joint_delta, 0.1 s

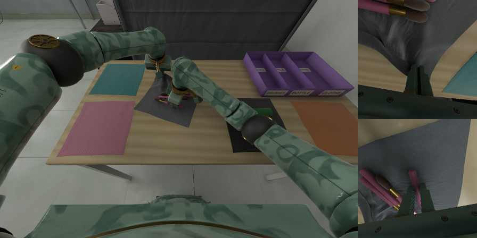R joints 64 4 -53 84 83 -121 29, 555 18 19, 16 17 -97, -93 36 -9, 12. L joints 105 6 -111 49 110 -71 60, 720 89 57, 34 0 -94, 9 100 3, 3. Torso joints 224. Base. Head 0 57. Camera 187 0 463, 54 0 -84, 0 -100 0

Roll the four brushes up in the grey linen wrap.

R499500500498497504496496 L500500500500500500500501 B500500500 E499500
